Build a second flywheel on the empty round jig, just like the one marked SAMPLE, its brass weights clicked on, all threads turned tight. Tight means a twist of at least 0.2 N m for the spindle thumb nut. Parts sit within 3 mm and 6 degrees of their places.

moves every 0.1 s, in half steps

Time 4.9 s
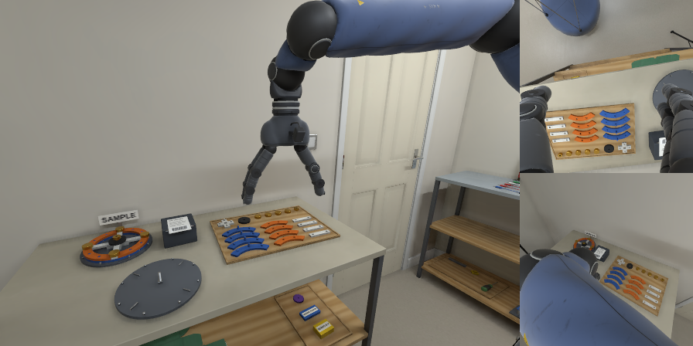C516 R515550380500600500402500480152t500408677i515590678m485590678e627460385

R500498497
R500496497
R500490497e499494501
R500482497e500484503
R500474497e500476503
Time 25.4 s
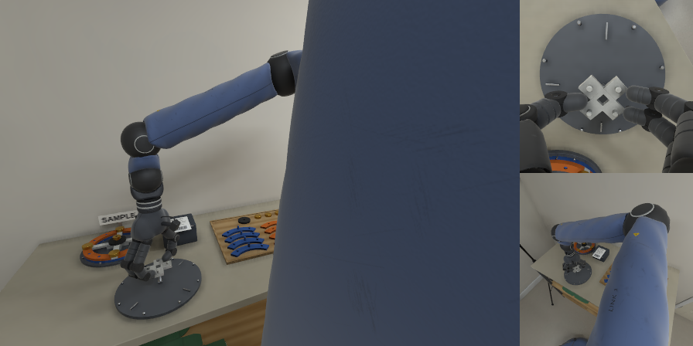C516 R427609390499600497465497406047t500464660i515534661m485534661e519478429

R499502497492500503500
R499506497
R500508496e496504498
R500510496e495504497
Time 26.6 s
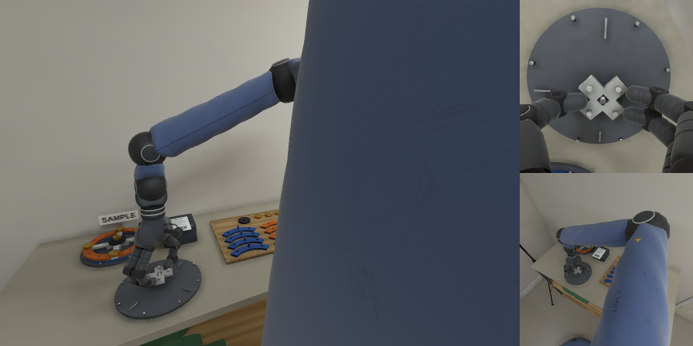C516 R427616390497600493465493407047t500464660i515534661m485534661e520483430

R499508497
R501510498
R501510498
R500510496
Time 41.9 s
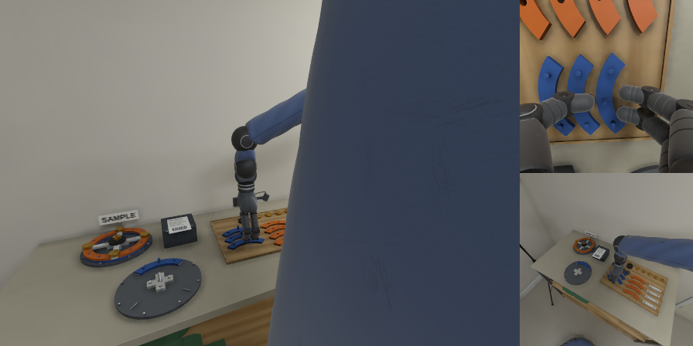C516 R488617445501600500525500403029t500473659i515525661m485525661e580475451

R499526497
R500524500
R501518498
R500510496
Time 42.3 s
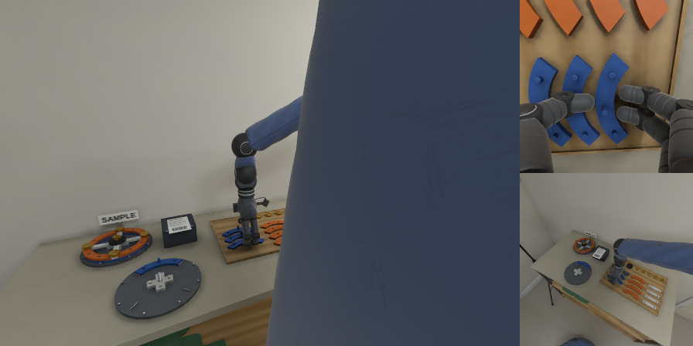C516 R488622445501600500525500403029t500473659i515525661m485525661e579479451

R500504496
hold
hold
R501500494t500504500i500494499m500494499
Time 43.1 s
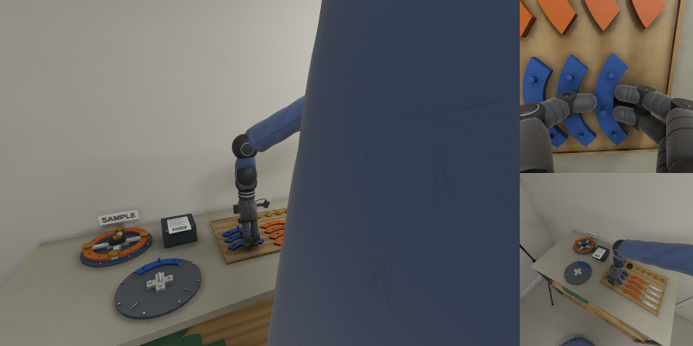C516 R488622444500600500525500403021t500475659i515519661m485520660e579479451

Rt500503498i500498498m500497499
Rt500507497i500497498m500496498
Ri500496498
Rt500508497i500494498m500494498
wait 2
R501488498i500494497
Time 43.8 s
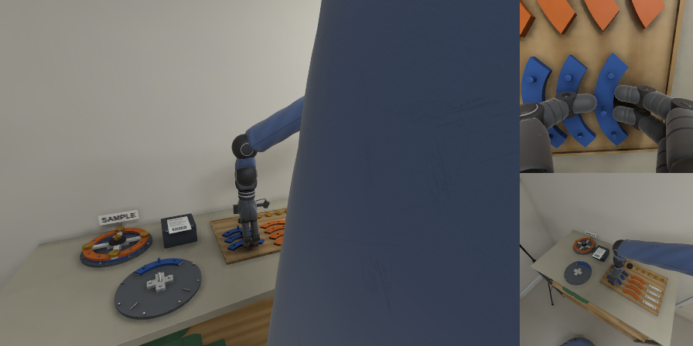C516 R488622444501600500525500403021t500476658i515520660m485520660e579480451

R500474496500502500500e503486499
R496450494500512500500e507476499
R489432486500526500500e504470497
R465430458500546500500e480480494
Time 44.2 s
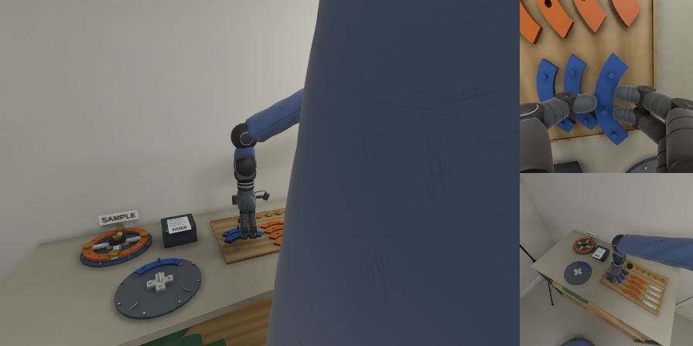C516 R487611442500600500511500401021t500476658i515520660m485520661e581474451

R440444429500562500500e453496492
R426468413501572498500e433514491
R423486409501576498500e423524488
R426496411501578498500
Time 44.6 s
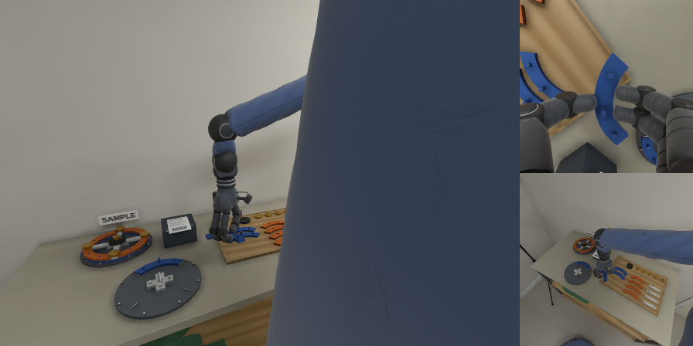C516 R471606424500600500458500409021t500476658i515520660m485520661e568475449

R426496411500578500500
R426500408500578500500
R425504406500578500500e414534474
R432516414500566500500e410510465
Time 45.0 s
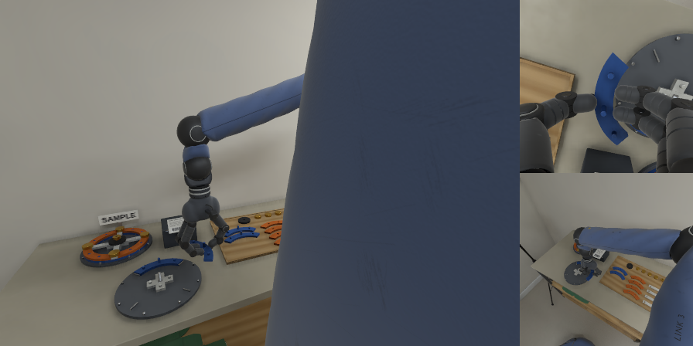C516 R455607405501600500416500446021t500476658i515520660m485520661e549483444

R441526430500552500500e421510466
R463538454500538500500e450528479
R484542478499524502500e481536493
R499542493499512502500
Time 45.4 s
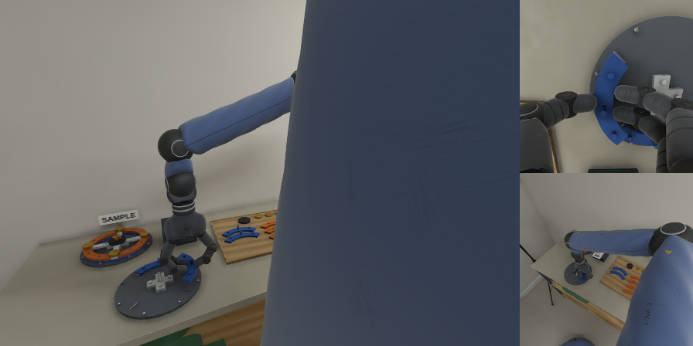C516 R448616397501600499405501469021t500476658i515520660m485520661e537486439

R501524498
R499508497
R500504496502500501500
hold
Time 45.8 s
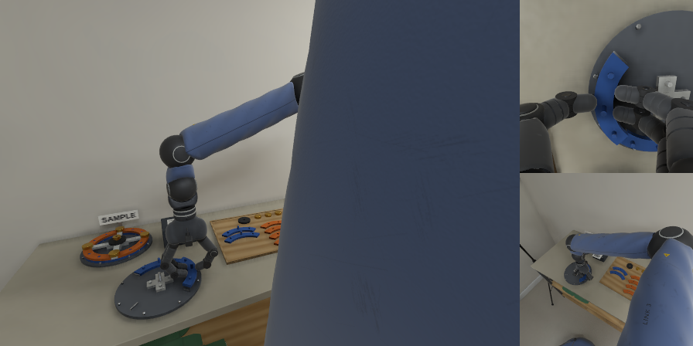C516 R448618397501600500405500470021t500476658i515520660m485520661e537489439

hold
hold
hold
hold
hold
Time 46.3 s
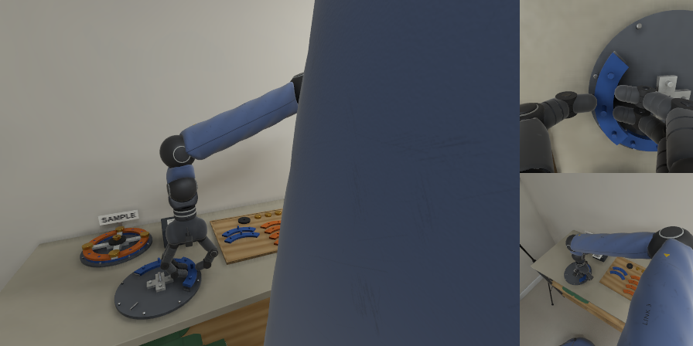C516 R448618397500600500405500470021t500476658i515520660m485520661e537489439

hold
R501502498502500501500
R501506498
R500506496
R499506497
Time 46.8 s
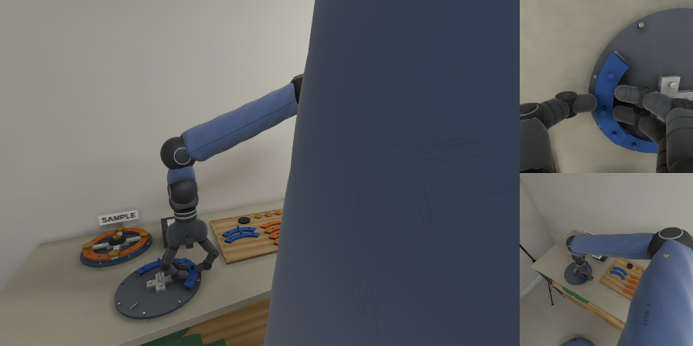C516 R448620397500600500405500470021t500476658i515520660m485520661e537490439

R499506497
R499506497
hold
hold
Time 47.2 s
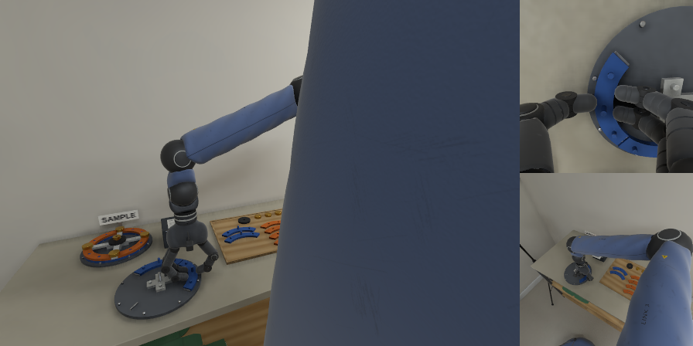C516 R448621397500600500405500470021t500476658i515520660m485520661e537491439

hold
R499500497t500505498i500496498m500496498
Rt500501500i500499500m500499500
Rt500499500i500501500m500501500
R501496498t500497500i500503500m500503500
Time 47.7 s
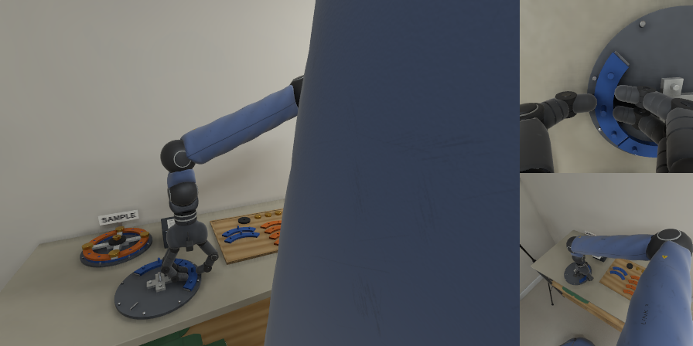C516 R448621397500600500405500470022t500476658i515520660m485520661e536492439

R501494498t500496500i500505500m500505500
R499490497t500498500i500505500m500505500
R499482497m500503500
R501470498500498500500
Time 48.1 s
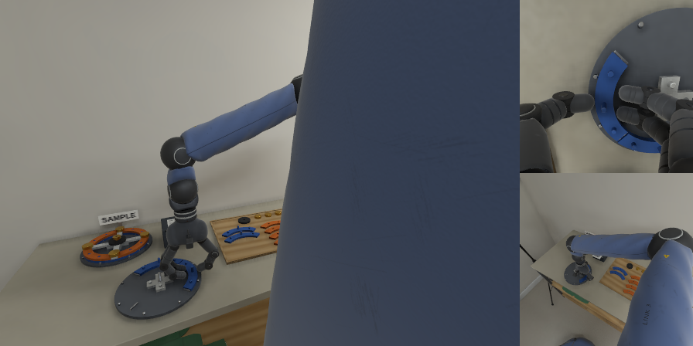C516 R448619398500600500405500470030t500473658i515525660m485525661e537490439

R505450507500484500500
R513436522500464500500e524446510
R528442555500444500500e540436514
R541460582498428499500e559442521
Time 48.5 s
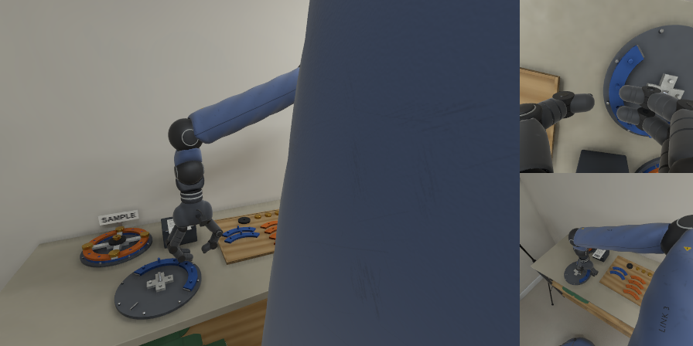C516 R453608406499600501419500442030t500473658i515525660m485525661e543479441

R548480592498420499500e563460521
R547486593500418500500e556464517
R547498584501418498500e547472513
R544496585500416500500e546468510
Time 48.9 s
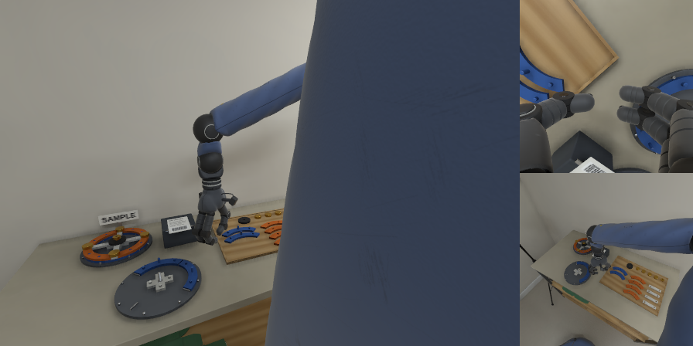C516 R463606426500600500468500405030t500473658i515525660m485525661e556470445

R545500584500418500500e541472507
R546498586500422500500e539474507
R548502587500424500500e538476506
R546508586502430501500e535490507
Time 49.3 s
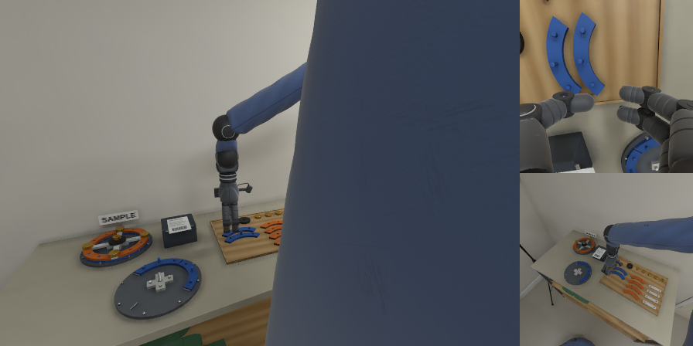C516 R473607445500600499524499403030t500473658i515525660m485525661e565464446

R538520571502444501500e532522512
R526534547503460499500e520544513
R511536522503478499500e507538508
R504528505500490500500e496524503
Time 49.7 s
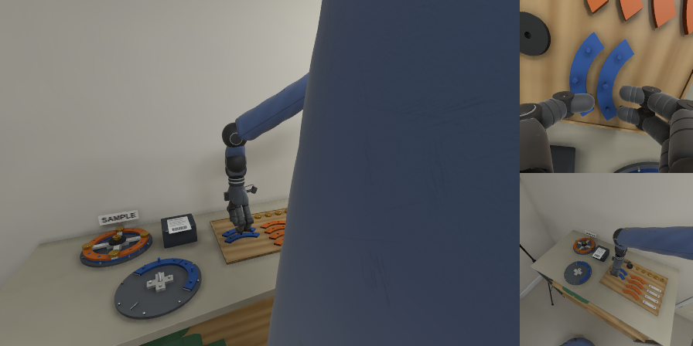C516 R478614454500600499548500413030t500473658i515525660m485525661e570469448

R499514497500498500500e493516501
hold
hold
hold
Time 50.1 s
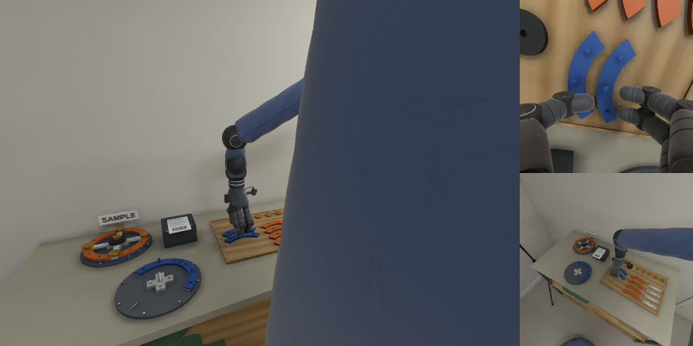C516 R478615454500600499549499413030t500473658i515525660m485525661e569470448

R499508497
R500518496
R500526496
R499524497502500501500
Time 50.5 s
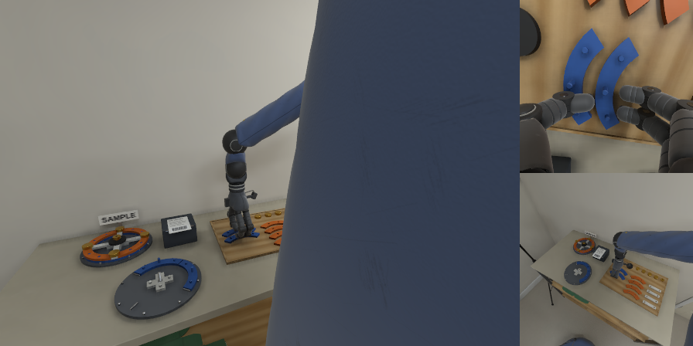C516 R478620454500600499549499413030t500473658i515525660m485525661e569473449

R499518497
R499510497
R500504496
R500500496
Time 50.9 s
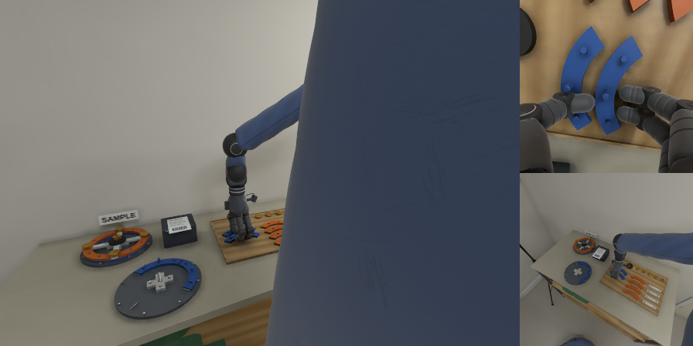C516 R478622454500600500549500413029t500473658i515525660m485525661e568475449

hold
Rt500500501
Rt500505501i500495500m500495500
R501500494m500494500
R502502492i500494499m500494499
R503500490t500498500i500494499m500494499
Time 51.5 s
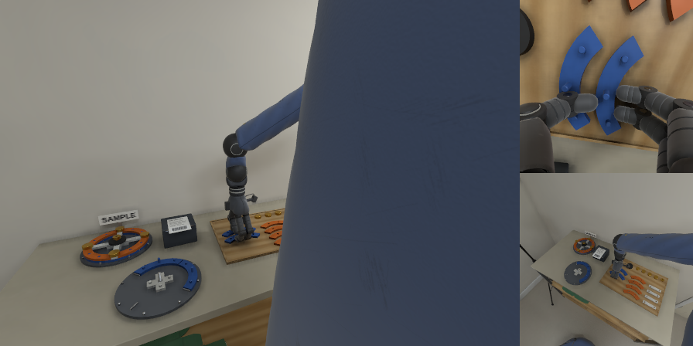C516 R478622453500600500549500413021t500477659i515521661m485521661e568475449

R505502491t500500499i500499499m500498499
Rt500504497i500498498m500497498
Rt500507497i500497498m500496498
Rt500507497i500496498
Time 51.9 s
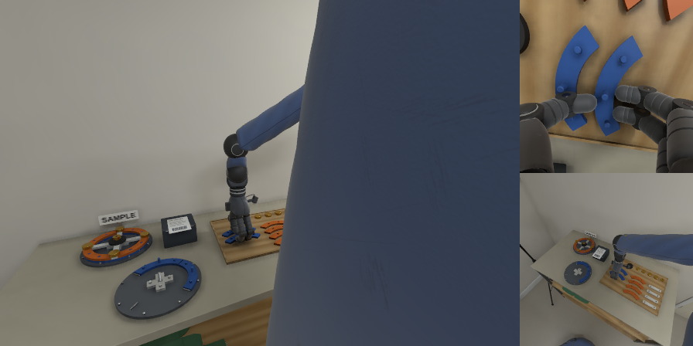C516 R479622453500600500549500413021t500476658i515520660m485520660e569475449

Rt500508497i500495498m500494498
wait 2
R499488497t500507497i500494498
R500474496501498498500
R496450494500492500500
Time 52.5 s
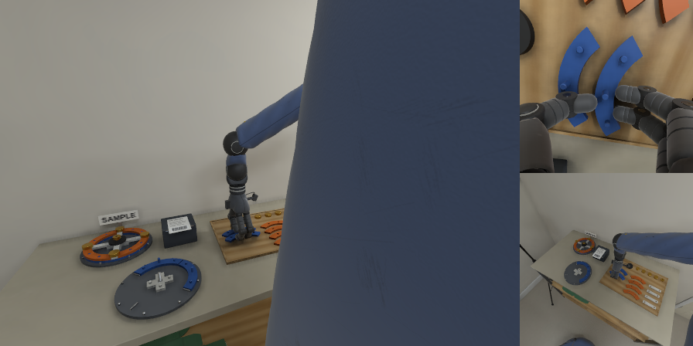C516 R479619452500600500550500413021t500477658i515520660m485520661e569474449

R489432486500484500500e493454492
R465432462500472500500
R439444435500462500500
R422466415499454497500
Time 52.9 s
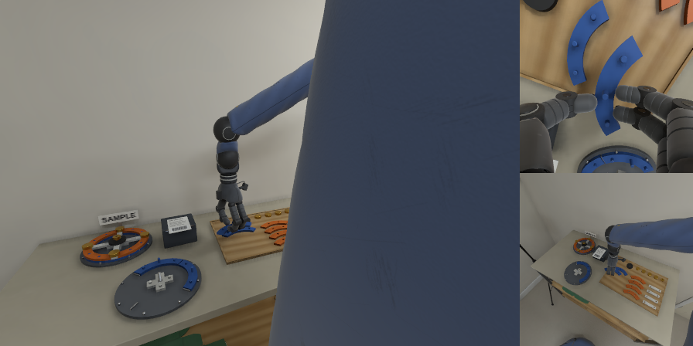C516 R470607443499600500568500427021t500477658i515520660m485520661e564464446

R416484410501450498500e406484468
R415494407500446500500e402490463
R415496407499442502500e405492461
R417496406499440502500e406494456
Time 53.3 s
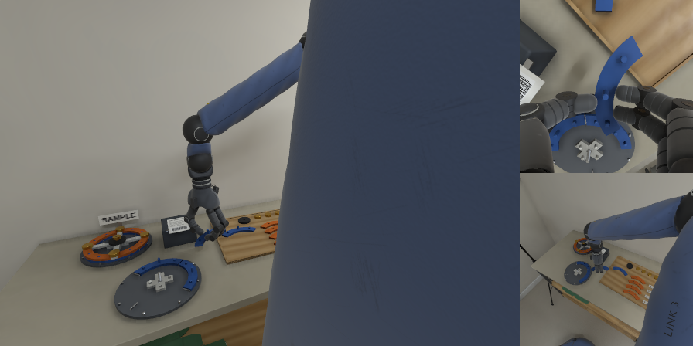C516 R453606426500600500590500456021t500477658i515520660m485520661e544460439

R417496406499440502500e406496452
R417496408499440502500e403492444
R415498407500440500500e405494440
R413498406500442500500e407500437
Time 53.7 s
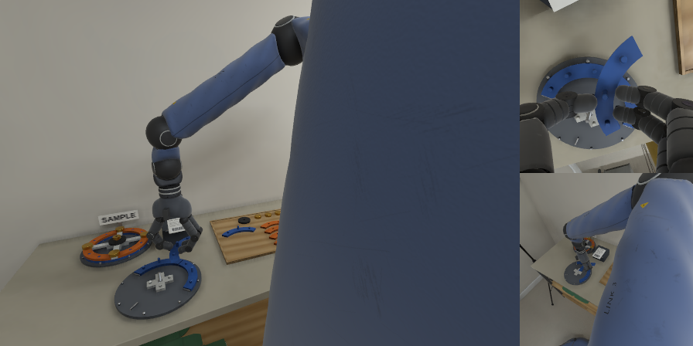C516 R433606404500600500600500505021t500477658i515520660m485520661e523457427

R416498405499446502500e410502434
R418500409499450502500e416502432
R421506413499452502500e424524441
R432518423499460502500e440550458
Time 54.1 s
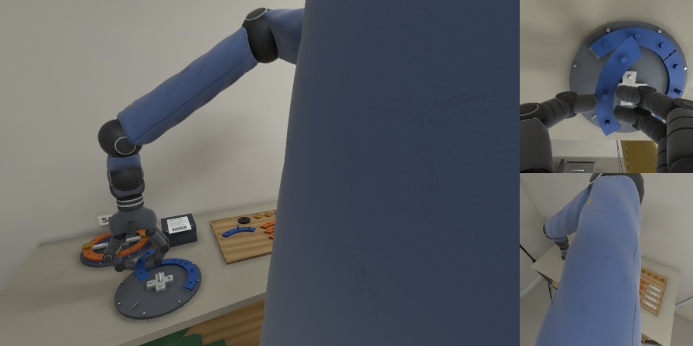C516 R415607386500600499591500541021t500477658i515520660m485520661e504458412

R446530439499470502500e454566472
R467540463499480502500e471570487
R487544482501486503500e484558496
R498534495
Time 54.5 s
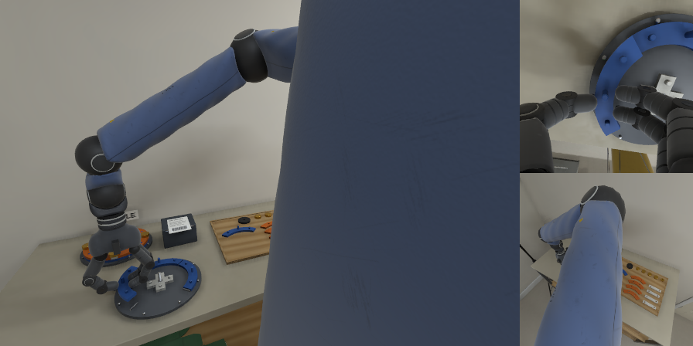C516 R409616379500600499584501554021t500477658i515520660m485520661e497470409

R502520496
R501506498500500500500
R501500498
R501498498
hold
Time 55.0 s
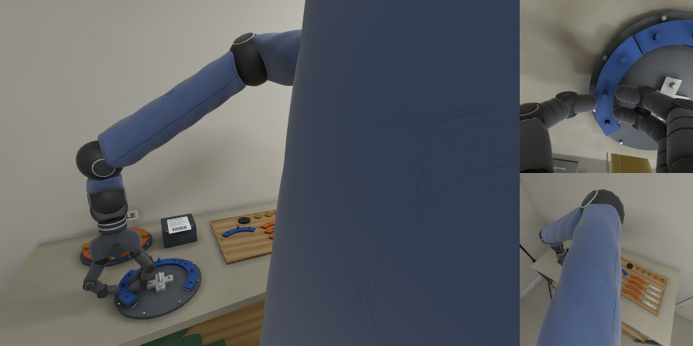C516 R409618379500600499584501554021t500477658i515520660m485520661e496473408

hold
hold
hold
hold
R503498499
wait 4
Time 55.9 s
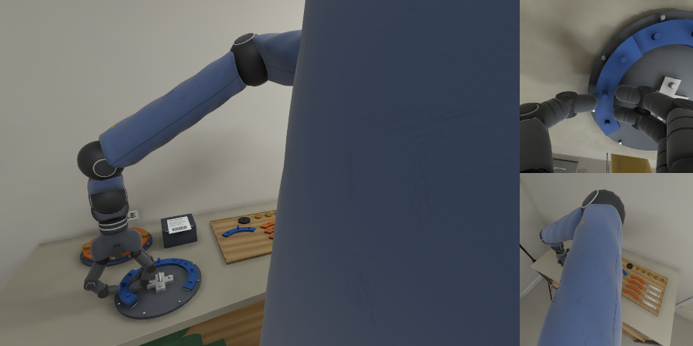C516 R409618379500600499584501554021t500477658i515520660m485520661e497473409

R498496495502502501500e499516502
R498500495e500526504
R499504497502500501500e503534508
R500508500e502526505
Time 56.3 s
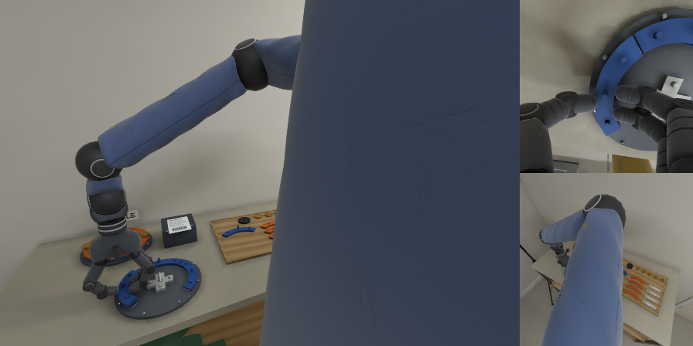C516 R409619379500600500584500554021t500477658i515520660m485520661e497476410

R501508498e499522502
R502508496e496516498
R501508498
hold
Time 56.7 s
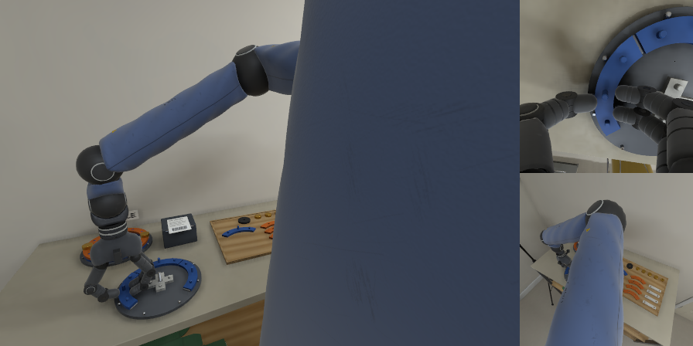C516 R409621379499600500584500554021t500477658i515520660m485520661e497479410

R499500497
hold
R501498498
hold
Rt500504499i500497499m500497499
R501500498t500501500i500499500m500499500
Rt500498500i500502500m500502500
R501498498t500497500i500503500m500503500
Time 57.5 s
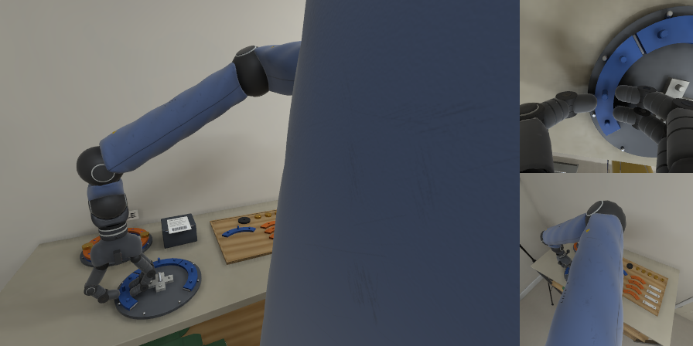C516 R409621379499600500584501554021t500476659i515520660m485520661e497479410

Rt500496500i500505500m500505500
R499494497m500504500
R499486497t500499500
R501478498
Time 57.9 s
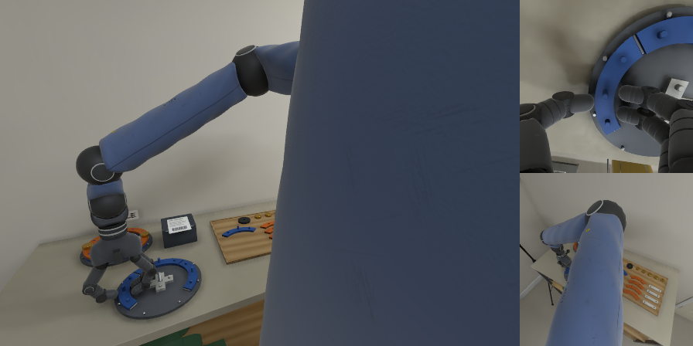C516 R409620379499600500584501554030t500473658i515525660m485525661e497478410

R505462503500506500500t500501500
R511440510501514498500m500500499
R527436532501524498500
R549448563500536500500
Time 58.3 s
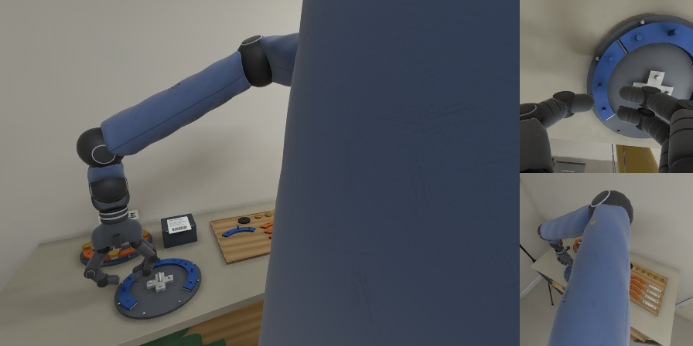C516 R411610382499600501589500545029t500473658i515525660m485525660e502472414

R569468589500546500500
R575484599498552499500
R579494601498556499500e585508563
R580498599501560498500e588512561
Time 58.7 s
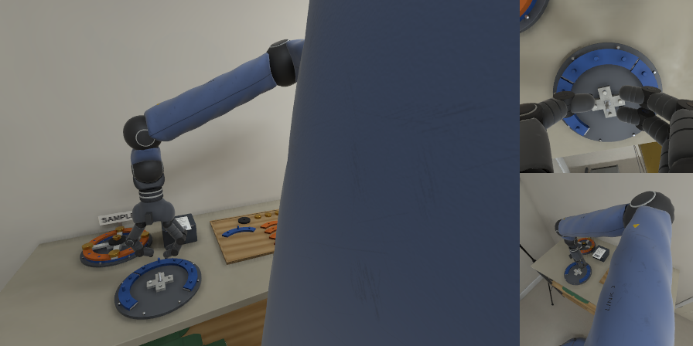C516 R427606403499600500600501509029t500474658i515525660m485525660e521471429

R578498598501562498500e590518557
R578498598501564498500e588522552
R577498600501564498500e589516545
R575498599500564500500e587514540
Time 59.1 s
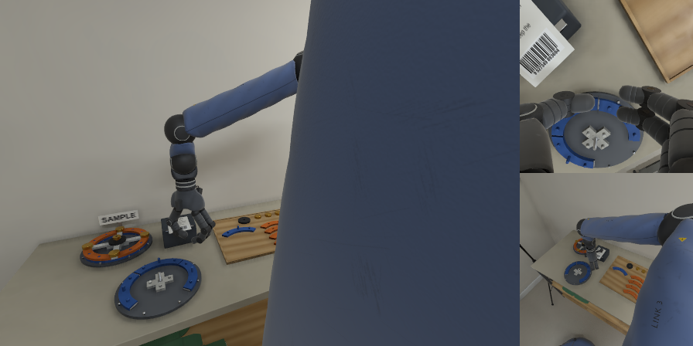C516 R444606424500600500593500462029t500474658i515525660m485525660e541474440

R577498600501562498500e586518537
R577496600501560498500e580520532
R576500597501558498500e580518527
R575500594500554500500e574516522
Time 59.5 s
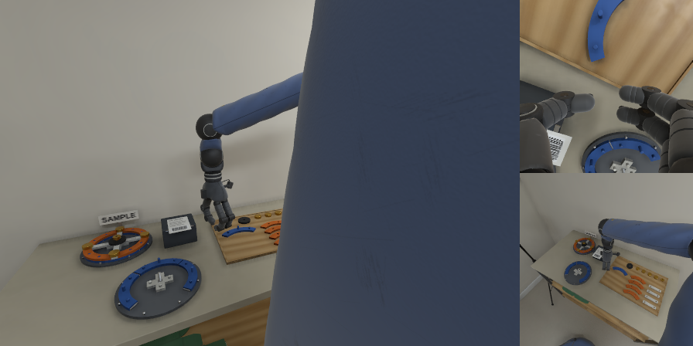C516 R461606446500600500566500425029t500474658i515525660m485525660e560477447

R571504590500546500500e567520518
R563510579501538498500e554522514
R548522560501528498500e536526509
R528532537503520499500
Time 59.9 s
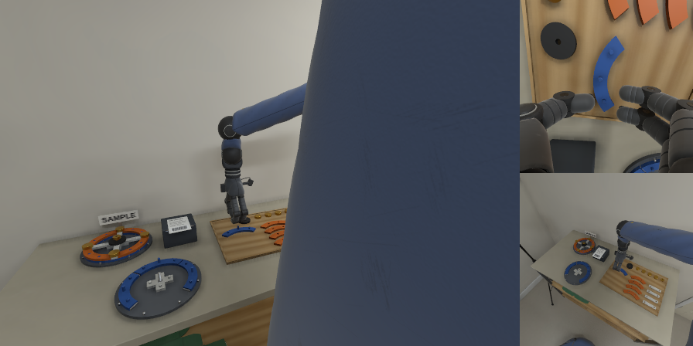C516 R475609464500600499542499409029t500474658i515525660m485525660e573480450

R512534515503512499500
R505526503
R500512500
hold
